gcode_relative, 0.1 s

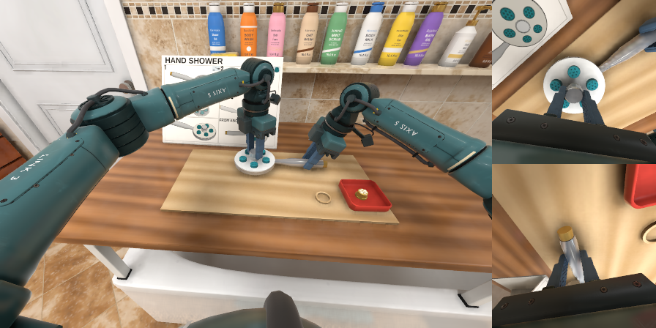R 571 -99 29, 10 32 -94, -99 -6 -12, 25. L 561 59 54, 1 -1 -100, -72 -69 0, 31. Base. Camera 115 14 354, 78 12 -61, 16 -99 0

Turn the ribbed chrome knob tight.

T1 G91 G1 X0.0 Y0.0 Z0.0 A0.0 B0.0 C0.0 S0.0
T2 G91 G1 X0.2 Y-0.7 Z-0.1 A0.1 B0.0 C-11.1 S0.0
